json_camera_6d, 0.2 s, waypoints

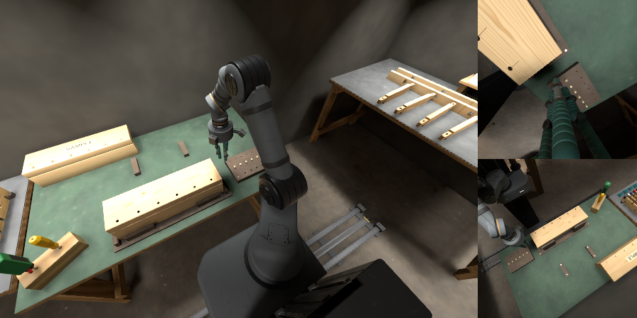R -73 -14 887, 0 63 78, -57 -64 52, 20. Base. Camera 866, 0 -62 -78
{"arm": {"position": [-0.073, -0.014, 0.887], "rotation": [-0.823, 0.441, -0.358, -0.568, -0.641, 0.517], "gripper": 0.020}, "base": [0.000, 0.000, 0.000]}

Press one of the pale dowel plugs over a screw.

{"arm": {"position": [-0.044, -0.010, 0.928], "rotation": [-0.805, 0.464, -0.370, -0.594, -0.629, 0.502], "gripper": 0.020}, "base": [0.000, 0.000, 0.000]}
